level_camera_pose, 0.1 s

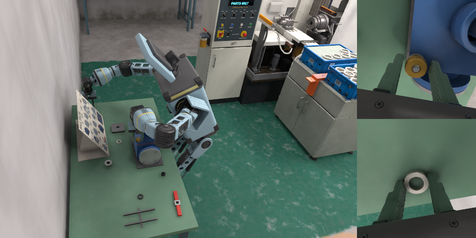R -590 1344 1760, 0 100 1, -96 0 -27, 33. L -157 1181 1242, -1 100 0, 99 1 17, 38. Base. Camera 1357, 5 63 78, 100 -8 0
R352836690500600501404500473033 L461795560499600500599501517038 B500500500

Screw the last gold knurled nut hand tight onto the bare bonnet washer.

R352836690500600501404500473000 L461795560499600500600501495025
